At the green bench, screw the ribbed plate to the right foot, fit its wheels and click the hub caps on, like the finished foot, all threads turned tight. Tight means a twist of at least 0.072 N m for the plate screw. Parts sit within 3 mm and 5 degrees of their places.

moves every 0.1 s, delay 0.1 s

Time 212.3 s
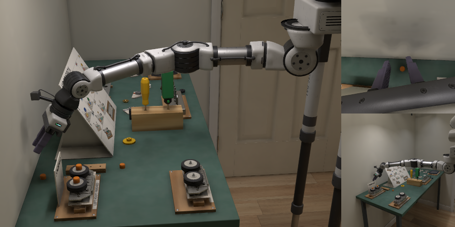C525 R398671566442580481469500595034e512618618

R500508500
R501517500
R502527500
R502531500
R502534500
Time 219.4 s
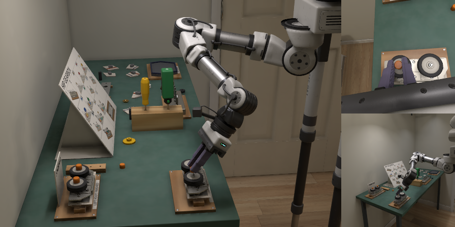C525 R513674537442580486477500597017e514601625

R501504500
R500504500
R500504500
R500504500
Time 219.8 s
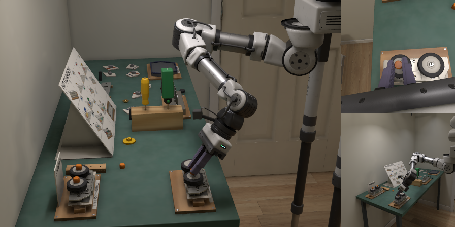C525 R514675537442580486477500597017e514602624

R500504500
R500505500
R500506500
R499507499
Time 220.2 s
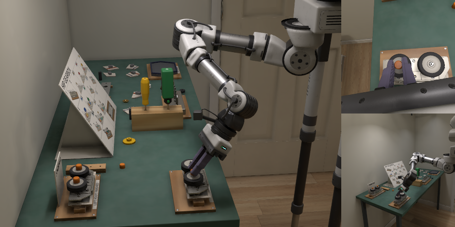C525 R514676537441580486477500597017e514602624

R500500500
hold
hold
hold
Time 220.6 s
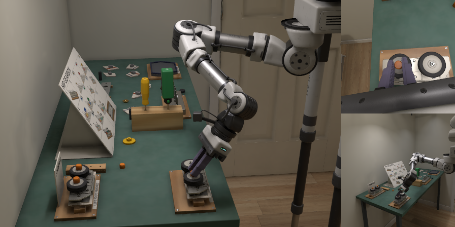C525 R514677537442580486477500597017e514603624

hold
hold
R500500500500500500510
R499500500500500500507
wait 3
R500497500
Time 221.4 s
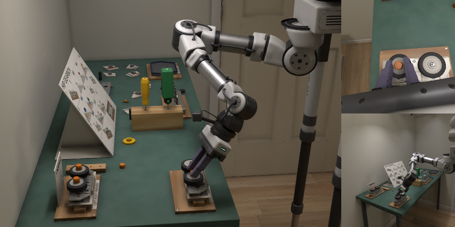C525 R513677537442580486477500597024e514603624

R500492500
R499489500
R498488499500500500476
R498492499
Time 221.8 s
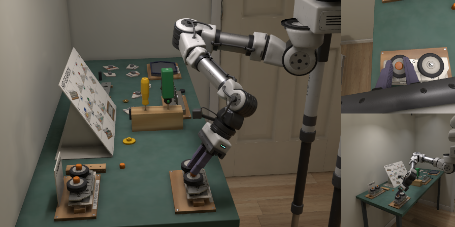C525 R513674537442580486477500597024e514601625

R499497499
R500501500
hold
hold
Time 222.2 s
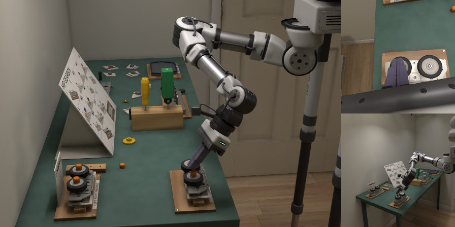C525 R513672536442580486477500597000e514601625

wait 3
R500502500
R500504500
R500505500
R500505500
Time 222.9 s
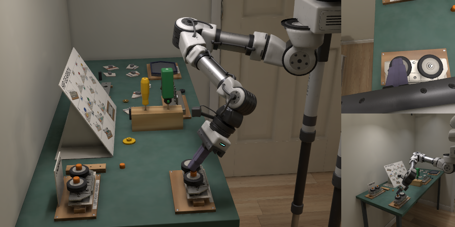C525 R513673536442580486477500597000e514601625

R500505500
R500505500
R500507500
R500509500
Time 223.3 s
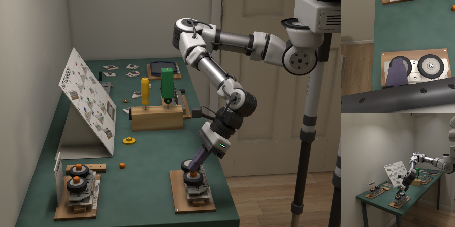C525 R513674536441580486477500597000e514602625

R500511500
R500512500
R500513500
R500515500
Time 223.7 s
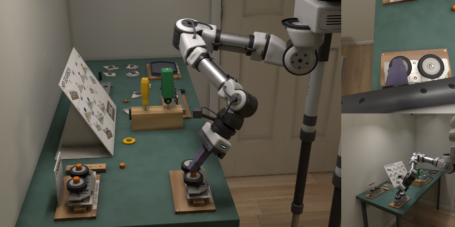C525 R513674536440579486477500597000e514602624

R499502499500500500500
R499502499501500498500
R499502499
hold
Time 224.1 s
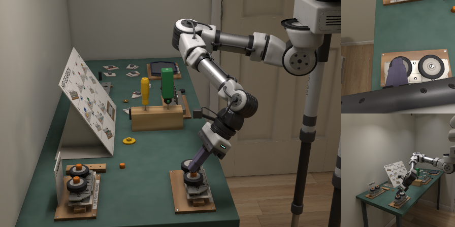C525 R513674536440579487477499597000e514602624

hold
hold
R500495501500500499534
R499489502
R490485509500502500500
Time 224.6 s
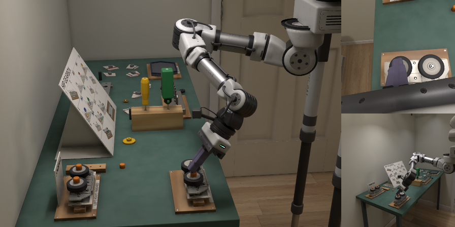C525 R513674536441580486477500597000e514602624

R480488518500503501500
R469492528499504503500
R463496533499502505500
R460501536499501506500
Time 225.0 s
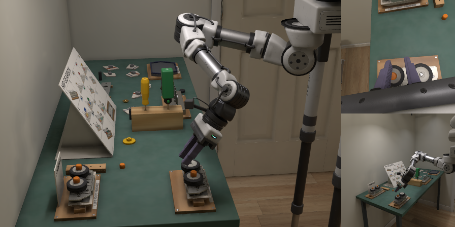C525 R506669543440579488481500598034e516599633

R459506535498499506500
R459510535498498507500e517502540
R460513534498498507500
R462515534499497507500
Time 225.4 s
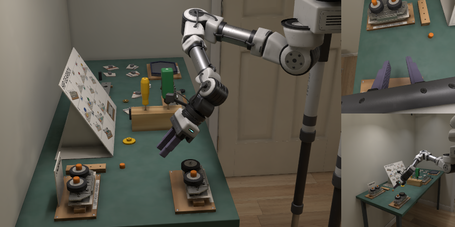C525 R489671557433573486480500598034e523599651

R462517533499497506500
R463518533499498506500
R464518531498499505500
R469517527499499504500
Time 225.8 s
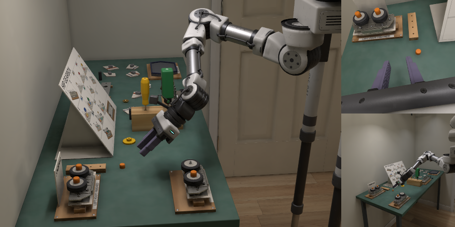C525 R474677571428567483477500597034e529603663

R475514523499500503500
R482510516
R488507511500501501500
R494503506500501501500
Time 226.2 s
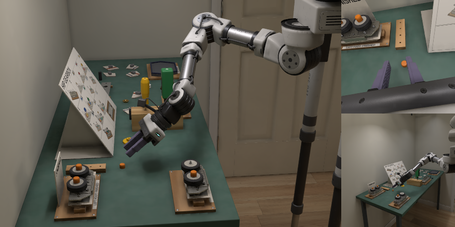C525 R464683580425563482476500597034e533607669

R498501502
hold
hold
hold
R497504499
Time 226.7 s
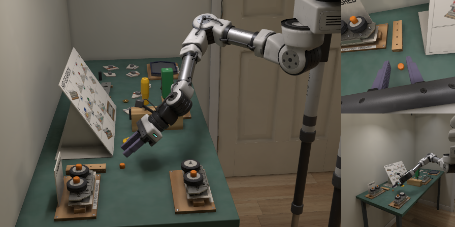C525 R462684582424563482477500597034e533608669

R493509498
R492516498
R493520498
R496520499
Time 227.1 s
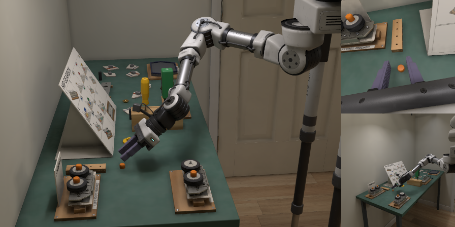C525 R459688581424563482477500597034e532611668

R499516499
R500512501
R500508500
R500504500
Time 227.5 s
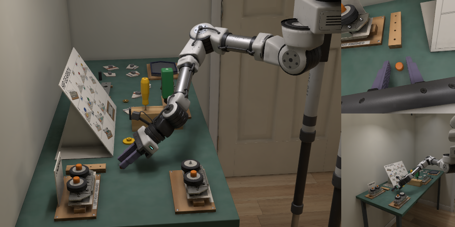C525 R459694581424563482477500597034e531616667

hold
hold
R500500500500500500466
hold
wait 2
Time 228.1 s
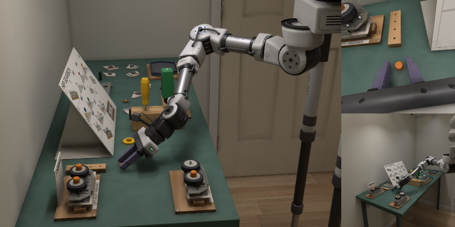C525 R459695581424563482477500597034e531617667

hold
hold
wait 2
R500492500
R500483500
